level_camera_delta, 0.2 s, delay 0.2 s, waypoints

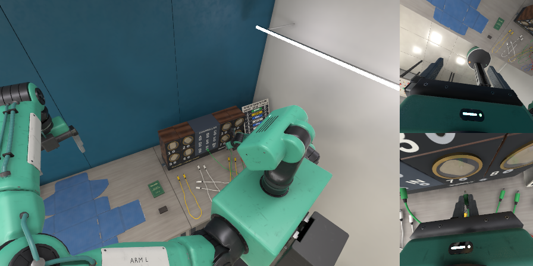R 225 1206 1076, -23 87 44, 89 0 46, 11. L -399 503 399, 0 100 0, 71 0 70, 110. Base. Camera 1283, 1 70 71, 100 -1 0

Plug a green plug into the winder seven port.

R499500501500500500489 L501500499500500500500 B500500500
